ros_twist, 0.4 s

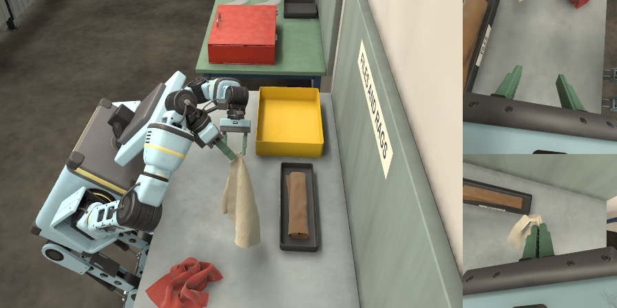R 535 -193 424, 63 -9 -77, 31 -88 35, 2. L 511 110 176, 0 -65 -76, -100 -1 1, 59. Base. Camera 655 -1167 1276, -9 75 -65, 99 10 -3

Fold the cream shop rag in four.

right_twist: {linear: {x: 0.001, y: 0.007, z: -0.002}, angular: {x: 0.46, y: 0.09, z: -0.51}}
right_gripper: {position: 0.000}
left_twist: {linear: {x: 0.000, y: 0.000, z: 0.000}, angular: {x: 0.00, y: 0.00, z: 0.00}}
left_gripper: {position: 0.059}
cmd_vel: {linear: {x: 0.000, y: 0.000}, angular: {z: 0.000}}
